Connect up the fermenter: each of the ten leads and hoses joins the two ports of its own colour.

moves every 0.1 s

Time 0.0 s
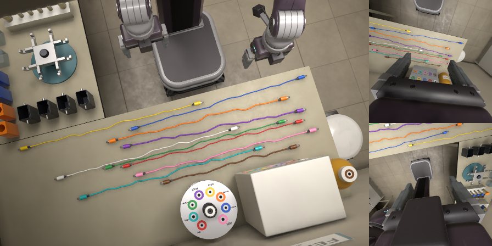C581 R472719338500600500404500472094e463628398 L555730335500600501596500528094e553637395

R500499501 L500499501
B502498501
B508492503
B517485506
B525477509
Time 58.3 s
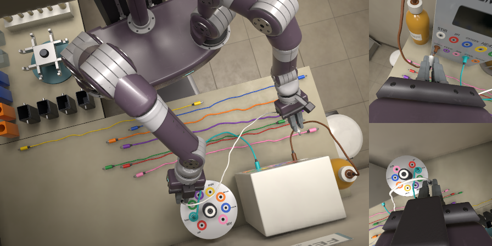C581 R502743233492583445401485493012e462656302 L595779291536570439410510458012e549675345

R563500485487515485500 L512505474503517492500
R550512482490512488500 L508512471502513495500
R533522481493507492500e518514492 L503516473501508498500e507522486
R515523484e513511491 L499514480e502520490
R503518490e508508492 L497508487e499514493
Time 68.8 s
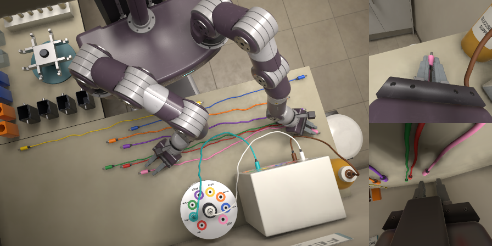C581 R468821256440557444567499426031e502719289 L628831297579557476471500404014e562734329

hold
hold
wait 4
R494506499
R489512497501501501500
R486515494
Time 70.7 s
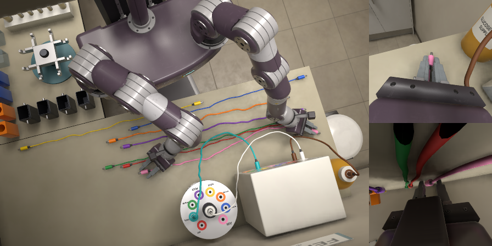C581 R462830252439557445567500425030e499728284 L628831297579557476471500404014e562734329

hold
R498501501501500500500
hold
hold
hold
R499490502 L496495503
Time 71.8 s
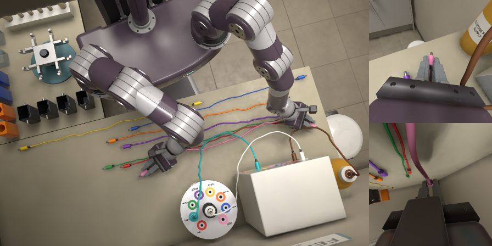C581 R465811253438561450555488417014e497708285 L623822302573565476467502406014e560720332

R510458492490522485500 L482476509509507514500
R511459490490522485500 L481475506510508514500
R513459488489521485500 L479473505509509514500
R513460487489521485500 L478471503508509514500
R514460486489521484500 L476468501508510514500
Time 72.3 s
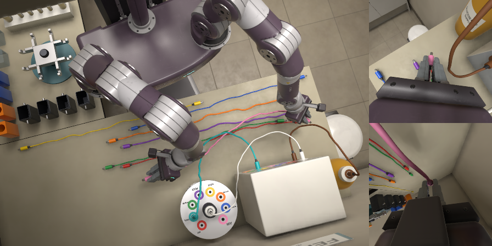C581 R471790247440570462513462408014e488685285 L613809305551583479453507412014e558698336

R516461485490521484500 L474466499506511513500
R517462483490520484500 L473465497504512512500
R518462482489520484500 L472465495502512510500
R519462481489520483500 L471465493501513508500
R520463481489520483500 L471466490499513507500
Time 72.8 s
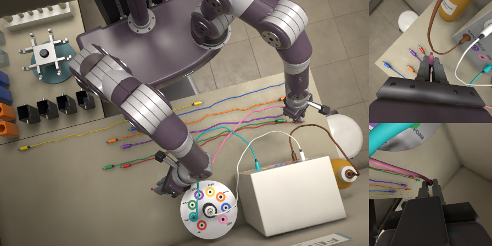C581 R481769238450581469467449421014e477670287 L599791303530592476435502424014e554677339

R522464480489519483500 L470469486496512505500
R525465478488519483500 L469473482494512504500e475489514
R527466477488519483500e496496501 L468481476492513502500e476499512
R529468476488519483500e498498500 L469491470490513501500e478510509
R533472476488519483500e499500499 L474503467488512499500e481525509
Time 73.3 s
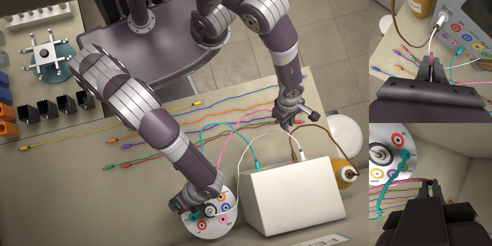C581 R495751227465588467428452450014e473666288 L584780292519590461420491440014e542673345

R538476476488519483500e502503498 L477512467486512498500e487533505
R543482477488518483500e512513494 L482519470484512497500e495534501
R546489479487518483500 L487521474484510496500e505529492
R548500483487518483500 L492522479483509495500
R548509486486517482500 L495522483483508494500
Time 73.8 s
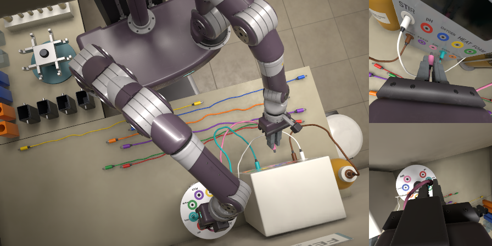C581 R518743215479588458405472488014e480674285 L576790277514576436410482460014e541689343

R542522492486517482500 L498523486483507494500
R534534497486516483500 L499524488484507494500
R521542503489512487500e511513501 L500525491487505495500e522534484
R508542507493507491500e511511501 L500525493491503496500e519531484
R501534508497504495500e505506500 L500521496e513524487
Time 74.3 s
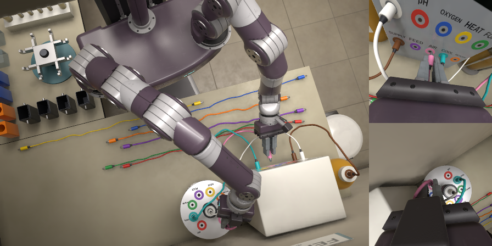C581 R533760214489583445401498516014e489683285 L576803271512557419405482474014e552705336

R497525506499501498500e504509499 L499515498e508516491
R497512504 L499506499
hold
hold
hold
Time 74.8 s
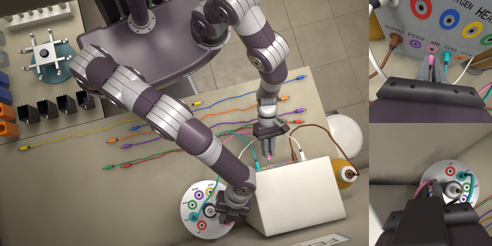C581 R533766216490582444401500517014e490685285 L576807270512556418405483474014e554709334

L499500501
hold
hold
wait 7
R499502502500500498500 L499498497
R499506503499500497500 L500498493
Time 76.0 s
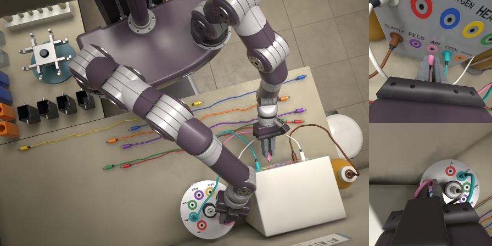C581 R533767216491582444401500516014e490685285 L576807270512556418405483474014e554709333

R498507502 L501498492e503499493
R498507501500500499500 L501499493e504499492
R499507500 L501499493e503499493
R499508501 L500499493
L500498495
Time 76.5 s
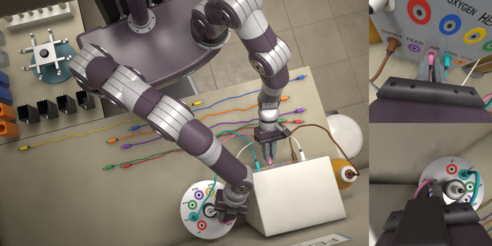C581 R533770216492582443401502517014e491686284 L577807267512556418405483474014e555709330

R499504500
hold
hold
R498506499502500500500 L502498493
R497510498503500500500 L504498489498500499500
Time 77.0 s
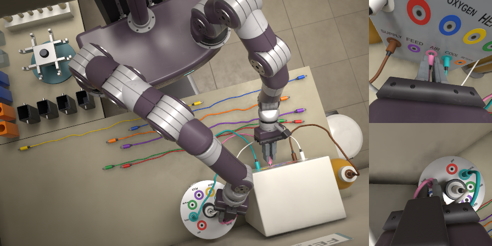C581 R533771216492582444401502517014e491687284 L577807266512557418405483474014e555709330

R497515497503500501500 L506497484497500498500
R496520496504500501500 L508497479497500497500
R496522495505501502500 L510496476496500497500
R496524495506501502500 L511496475
R496522495 L510496477
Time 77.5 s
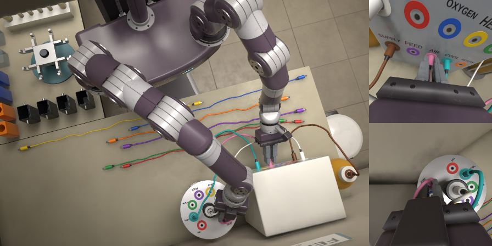C581 R533773216491583445401501517014e492691282 L578807264511556418404483476014e555711328

L510496478496498498500
hold
hold
R497514497502500500500 L506497486498499499500
R498507499500500499500 L502498493499499500500
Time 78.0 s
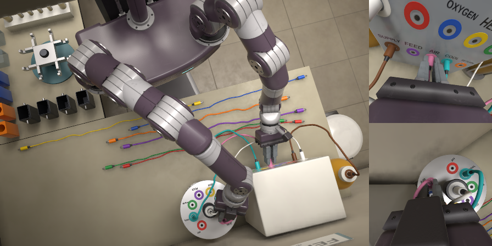C581 R533773216492583444401501517014e492690282 L578807264511556418405483475014e555711328

R498501500499500499500 L500499498500499500500
R499497500499500499500 L497499503500499500500
R499496500 L497499503
hold
hold
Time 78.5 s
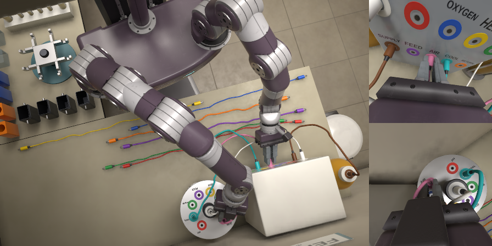C581 R533773216492583444401502517014e491687284 L578807264512556418405483475014e555709329

R499497499499500499510 L498499501500500500510
R499498500499500500506 L498498500500500500506
R499494503 L498496504
R499488507 L498492509
R501477511 L497488516
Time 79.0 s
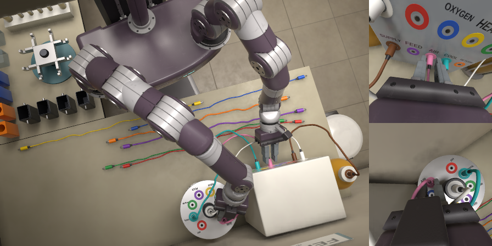C581 R533771217492582444401502517020e491686285 L577806266512556418405483475022e555708330

R501469516500499500500 L497484522500499500500
R500466518502498501500e496486508 L497483524501498500500e502479509
R499469518503496503505e493483511 L497483522501496500503
R499476514504495504500 L498486517501495501500
R499483510504496503500 L500490512500495501500
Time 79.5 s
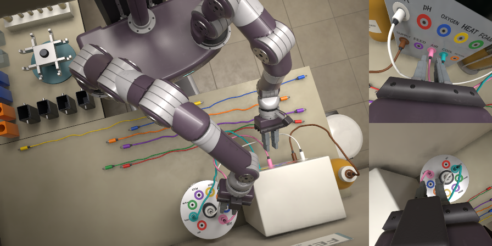C581 R534755225492584446401498512025e487676291 L577798277516557419406483470023e554698336

R499493506 L499496506
L499498502500499500500
hold
R498499500
hold
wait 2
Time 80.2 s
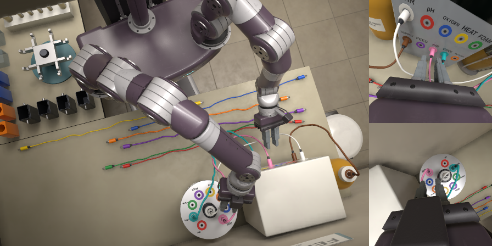C581 R534753227492585448401496510025e487675292 L577797278517557420407482467023e553697337

R500491510499499500500 L497492508500499500500
R500481521499496501500 L496485517501496500500
R497471534498490501500 L496478527502491501500
R491469542497485502500 L496476533504486503500
R477481545497480504500e485478519 L498478535507483505500e487465511
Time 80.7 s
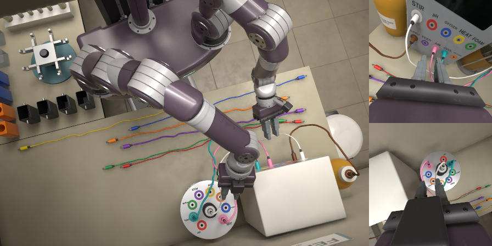C581 R533744239497583444400495497025e481664301 L576789288526560424412482456023e548687343

R464500544498477506500e465468527 L501482535509482508500e493464505
R456517540500475507500e478482515 L504485533510481509500e495465505
R454527538503476509500e472483515 L505486533511481509500e495467505
R453534537506476512500e479492510 L506488536510481509500e496470506
R454536536507476514500e486497505 L508489538509480508500e497474507
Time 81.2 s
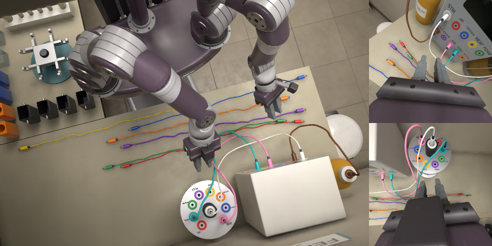C581 R512752260509584446412481456025e466653311 L577781306537576446435480427023e545669346

R456536535508477516500e495499501 L510489537508479507500e498477507
R457537533510479517500e499501500 L510492537507479506500e499482507
R459536531511481518500e500503498 L511495536505478506500e503487506
R461535530511482519500 L513498535503477505500e506492506
R463535528512482520500 L515503535502477505500
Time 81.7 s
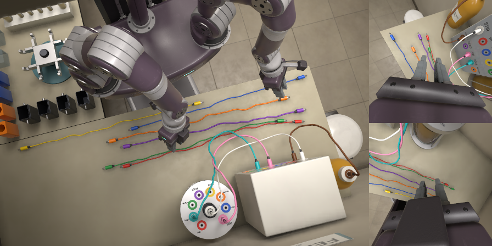C581 R491771276499593462444468424025e466655311 L583778325543585470469482406023e546661350

R466533527512483520500 L517509533502477503500
R467533526512484521500 L520518531502476501500
R470531524512485521500 L523525528502477498500
R473531521512487521500 L525532525504479494500
R475531520512487522500 L525536523506482489500
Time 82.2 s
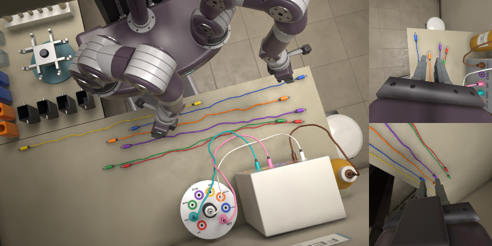C581 R475789289472594478480472406025e483666305 L594788340552585491508485401023e558670348

R476532518513487522500 L523536518509488484500
R479531515513488522500 L520533514511494481500
R480531512512488523500 L518535513511493482500
R481532509511489522500 L516538512510491486500
R482535508510491518500 L513540510507490491500
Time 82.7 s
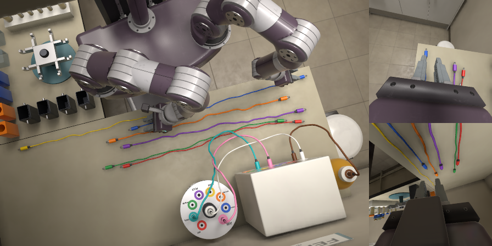C581 R465806296440579487510491401025e503692303 L606807348572568514522497402023e570699335

R484537506508493514500 L510537507504491496500
R487532504504496508500 L507528505
R491524502 L504520503
R495512502500499500500 L501510502
R498504501
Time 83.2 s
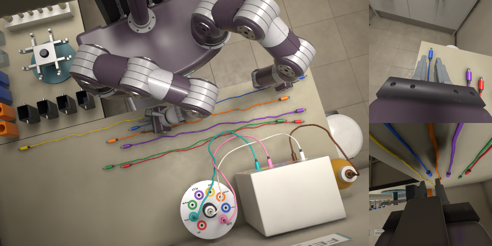C581 R459821298430570488517500401025e508712303 L610821350573564523530500404023e573715332

R499500500500500499500
hold
hold
hold
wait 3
R500500500
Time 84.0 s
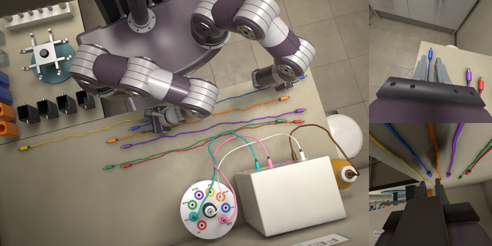C581 R459821298430570488517500401025e508712303 L610821350573564523529500404023e574715332

hold
hold
hold
R492507503 L507504502500499499500
R485514504 L515510504
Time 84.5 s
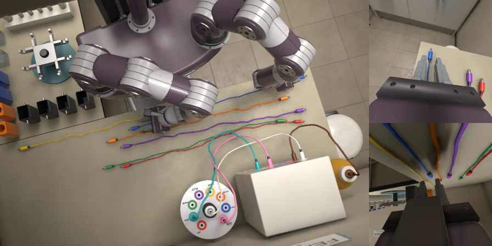C581 R457823299430570488517500401025e508713303 L612823350573564523530500405023e574716332

R482517502 L518513506500499500500
R483514500500501499500 L516512506500499500500
R487511499 L511509505
R491508499 L506506503
R495505499 L502504502
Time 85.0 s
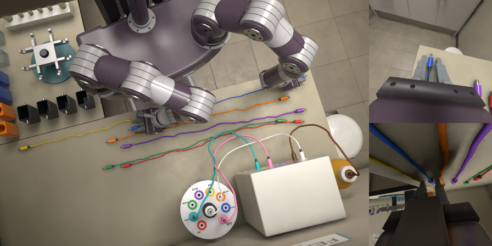C581 R451830298430571489516500401025e507722299 L618829352573564524531500405023e578722337

R497503500 L501503501
R498502501 L500502500
R499502501 L500501500
R499501500 L499500501
hold
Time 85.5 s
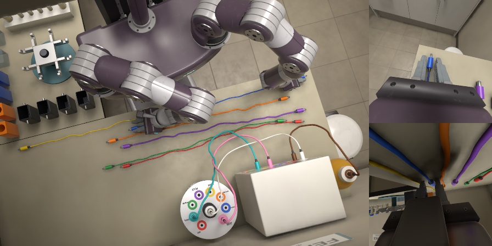C581 R451830298430571488516500401025e507723299 L619830353573564524531500405023e579723337

hold
R499501500500500500475 L499499500500500500477
hold
hold
hold
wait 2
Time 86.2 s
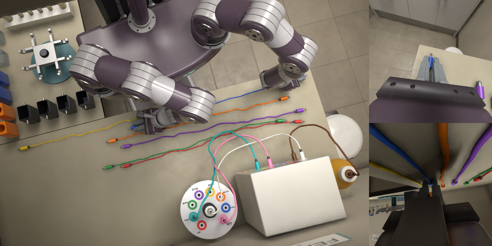C581 R451830298430570488516499401012e507723299 L619830353573564524531500405012e579723337

R500490501 L498491500
R502478501500500499500 L496482499
R505462499497502498500 L494471497500503500500
R507452495493504496500 L492463495499507501500
R511445488487507492500 L488459490497511503500
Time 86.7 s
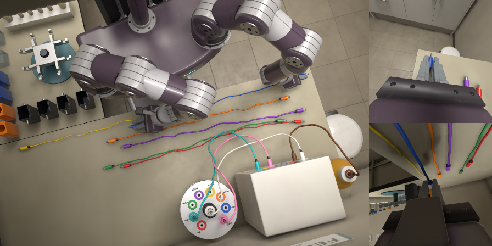C581 R454813297434573486512492401012e506707300 L616817351574565518525499403012e577712338

R514442481482509489500 L483459485495513506500
R517443475480510488500 L479463479493513509500
R519445471480511488500 L476467474492513512500
R523447468481512487500 L474470470492515512500
R526448465482512486500 L474470467494518510500
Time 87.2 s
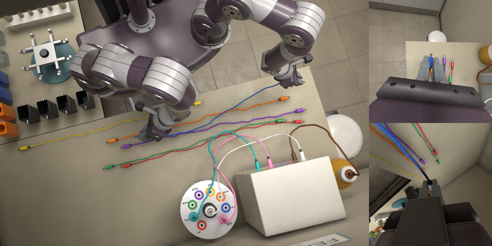C581 R465784282448581472487460409012e489672302 L605799338562578492501489401012e569687342

R528451465482512486500 L475472466495520507500
R530453464483513485500 L476474465496521504500
R534454463483513484500 L478475464496521501500
R537455462484513484500 L479476463496521499500
R539457462484512484500 L481477463495521498500
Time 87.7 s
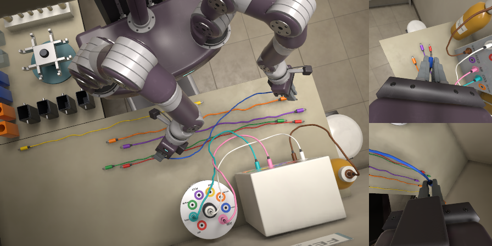C581 R483760264463583459454445430012e471656306 L594786319552579467467483407012e558673343

R540458461485513482500 L482478463495521497500
R542460461486512481500 L483479463494521496500
R543462462487512481500 L484480463494521495500
R545464462487512481500 L484481462493520494500
R547466461487512480500 L484481461493520494500
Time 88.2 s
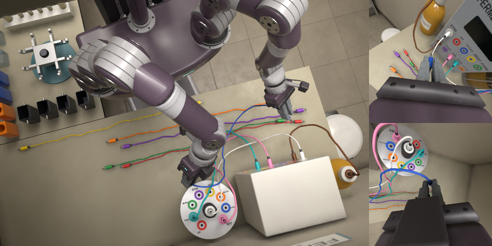C581 R505740244480582447424453456012e468654305 L585777300542570442435479427012e551668342

R549471462488512480500 L485483462494520494500
R552478464489512478500 L486484462495521494500
R551499471489511478500 L486488461497521494500
R547522478489511477500 L485492460499521495500
R534543486490510477500 L486506461500521497500
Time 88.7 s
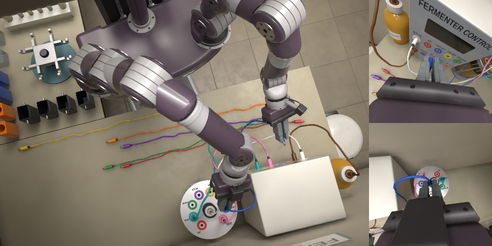C581 R531740228497576435404480482012e479663299 L579771280524564427412483456012e550667338

R521555492492509478500 L489518464500520498500
R510555495495506484500 L493526475499514499500
R503548497497503490500 L496528486499508500500
R500535498 L498524493499504500500
R498524499500500498500 L499516497
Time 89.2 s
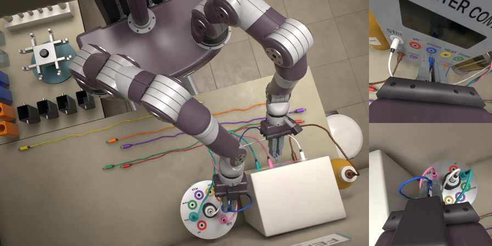C581 R535764226506571430400499491012e488675294 L577784270510563423405483474012e558680328

R498512500500500499500 L499508499
R498504501 L499502500
hold
hold
hold
R499504500500500497500 L500498497501502500500
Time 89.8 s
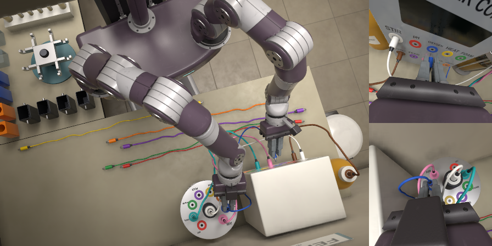C581 R535766226506571430400500491012e489677293 L577786270510563423405483474012e558682327

R499509501500500494500 L501497494502504500500
R498510501 L501497493
R498507501 L501498493
R498507501 L501498492
R499507501 L501498493
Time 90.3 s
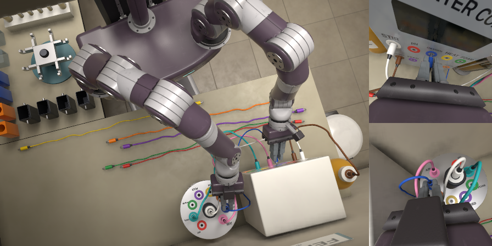C581 R535771226510571430401505491012e490679292 L577786266507565424404483477012e559682326

L501498495
hold
hold
hold
R498504500502500500500 L501498495
R497507499 L502498491498499499500
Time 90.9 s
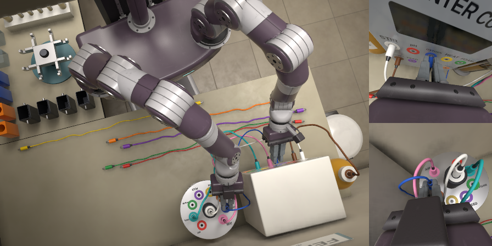C581 R535772226510571430401505491012e490680291 L578786265507565424404483477012e559682325

R496511498503500501500 L504497488497499499500
R495514498503500502500 L506497485497500498500
R495514497504500502500 L507496484496500498500
R495514497 L507496485
L507496484
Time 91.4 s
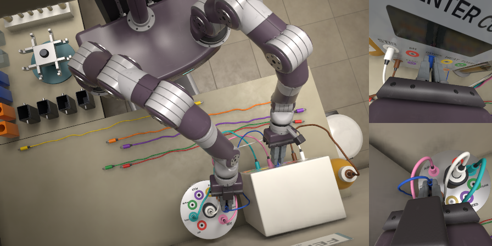C581 R535773225510571431401505490012e491681290 L578786263506564424404483478012e559683324

hold
hold
R497509498502501501500 L505497489498499498500
R498504499500501500500 L503498494499499499500
R499500500500500500500 L501499498499499500500
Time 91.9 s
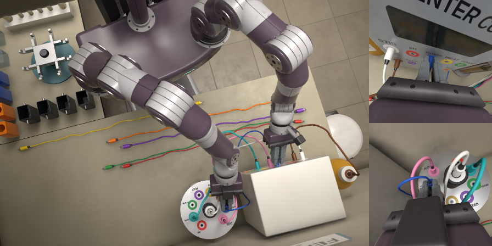C581 R535773226510571430401505491012e491681290 L578786263507565424404483477012e559683324

R499497500499500499500 L499499502500499500500
R499496500 L498499502
L498499502
hold
hold
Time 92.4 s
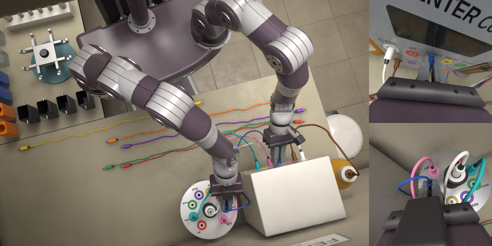C581 R535773225510571430401505491012e490680291 L578786263507565424404483477012e559682324

R499498500499500500510 L499499501500500500510
R499498500499500500506 L499498501500500500506
R497494507 L498495505
R497486514500500500500 L497492512
R495475525501500501500 L496487523500498500500
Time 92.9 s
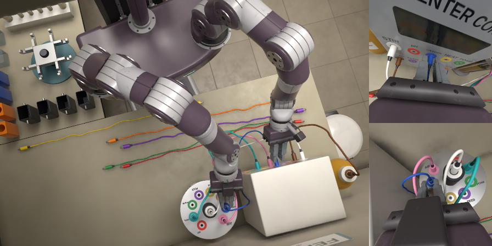C581 R534769229510571430401505491018e490677293 L578784267507565424404483476018e558681326

R493468534503499503507 L496483531500496500500
R491464544508496506500 L497483533501490501500
R489465552513494510500 L499487530503483503507
R484475558517492514500 L499491526504480505500
R480489562519490516500 L500494523503480507500
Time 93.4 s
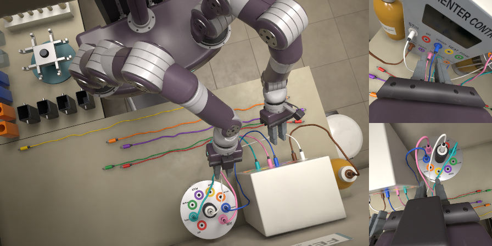C581 R529754255504583445402492480025e480661306 L577777282522568430414480453025e552671335

R474506562519488516500 L502497522503481509500
R469520557518488516500 L502499523504481509500
R461530548518487517500 L503502525505480508500
R454535539518486518500 L503504527505480507500
R447533524518485518500 L502508527506480506500
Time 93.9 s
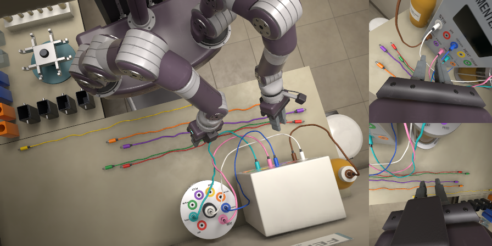C581 R510767279487595471416474453025e477658311 L579778295534577445439473425025e547666339

R443529511517484518500 L502511527506480505500
R440526500517483518500 L503514527507480505500
R441522493516483517500 L503516526507480505500
R442519489515483517500 L503520525506480504500
R443518489514482517500 L503522524506480503500
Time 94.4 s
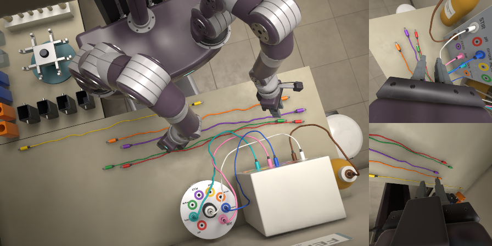C581 R480779277463592490445469422025e478662300 L581787309542585468472478406025e548668337

R445519491513481517500 L504524524506480501500
R447520495512481516500 L504526524507480498500
R451524503512480516500 L505528524508481493500
R456527511512480516500 L505528522508483489500
R462530518512479516500 L506526519508487485500
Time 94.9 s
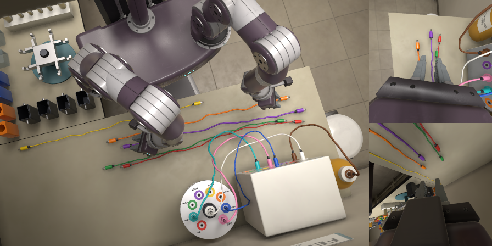C581 R455793278440580492484479404025e483676287 L584801320557582495503491400025e551682324

R468531521511479515500 L507523516508491483500
R473534522511479515500 L507524514507491482500
R477537519511480514500 L507526513506489484500
R480541513509484511500 L507529511505488489500
R483541506506488507500 L506529508503489495500
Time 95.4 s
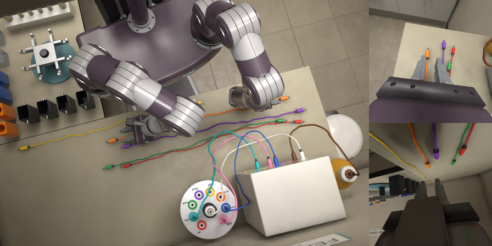C581 R442813286426565483521498402025e498705289 L589815327574565516521500402025e549706310

R488534502503494503500 L505524504501494498500
R492525501 L503518502500498499500
R496513500 L501509502
R498504500500500499500 L500503501500500500500
hold
